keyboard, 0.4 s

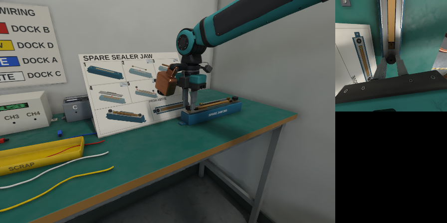R 81 203 573, 0 100 0, 68 0 -73, 26. Camera 278, 0 37 93, 100 1 0

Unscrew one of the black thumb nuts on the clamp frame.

> a1 w1 q47 x9
